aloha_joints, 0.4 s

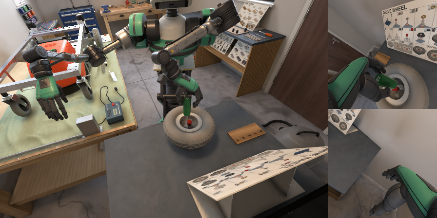R joints 64 52 -23 66 72 -87 -29, 584 -436 281, 0 0 -100, 89 46 0, 95, tips 15 -8 124, 21 102 126, 4 102 125, -12 103 122, -27 100 104. L joints 119 6 -120 71 101 -104 141, 529 80 257, 1 -1 -100, -6 -100 1, 39, tips 15 -20 124, 24 -74 125, 7 -74 125, -10 -41 66, -22 -39 60. Torso joints 319. Base. Camera 1016 49 690, -72 -11 -69, -8 99 -7
[2.078, 0.101, -2.086, 1.238, 1.758, -1.819, 2.462, 0.41, 0.015, -0.020, 0.124, 0.024, -0.074, 0.125, 0.007, -0.074, 0.125, -0.010, -0.041, 0.066, -0.022, -0.039, 0.060, 1.121, 0.902, -0.400, 1.158, 1.250, -1.516, -0.506, 0.99, 0.015, -0.008, 0.124, 0.021, 0.102, 0.126, 0.004, 0.102, 0.125, -0.012, 0.103, 0.122, -0.027, 0.100, 0.104, 0.319, 0.000, 0.000, 0.000]

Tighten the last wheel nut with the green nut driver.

[1.994, -0.005, -2.100, 0.948, 1.923, -1.978, 2.701, 0.41, 0.015, -0.020, 0.124, 0.024, -0.074, 0.125, 0.007, -0.074, 0.125, -0.010, -0.040, 0.065, -0.022, -0.039, 0.060, 1.121, 0.903, -0.399, 1.161, 1.251, -1.517, -0.504, 0.99, 0.015, -0.009, 0.124, 0.021, 0.102, 0.125, 0.004, 0.102, 0.125, -0.012, 0.103, 0.122, -0.028, 0.102, 0.104, 0.319, 0.000, 0.000, 0.000]
